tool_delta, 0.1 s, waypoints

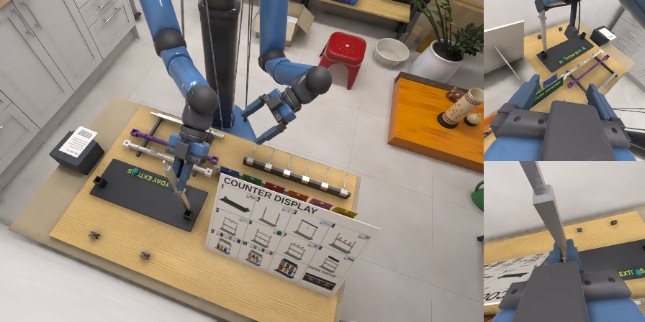R -131 646 279, -28 60 -75, -93 2 37, 13. L 67 652 473, -76 56 -33, -40 0 92, 94. Base. Camera 1763, 5 88 48, 100 -5 0

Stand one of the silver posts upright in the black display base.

R496494511502503496488 L501500500500500500500 B500501500
